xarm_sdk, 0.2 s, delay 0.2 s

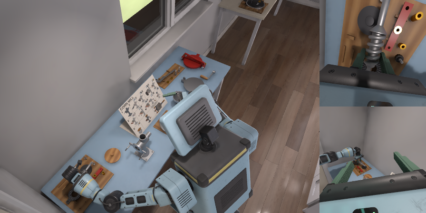R 391 22 553, 46 89 -7, 82 -39 41, 110. L 554 624 86, 20 -6 -98, -90 -40 -16, 39. Base. Camera -197 517 1561, 48 -36 -80, -62 -79 -1
right.set_servo_cartesian([390.5, 21.7, 553.0, 99.7, -65.3, 144.0])
right.set_gripper_position(850)
left.set_servo_cartesian([553.9, 624.0, 86.2, -170.9, -7.6, -67.1])
left.set_gripper_position(298)
base.move(0.0, 0.0, 0.0)

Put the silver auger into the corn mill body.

right.set_servo_cartesian([390.5, 21.3, 552.9, 99.6, -65.3, 144.0])
left.set_servo_cartesian([553.8, 623.8, 87.9, -170.9, -7.8, -67.1])
left.set_gripper_position(2)
base.move(9.0, -63.7, 2.6)
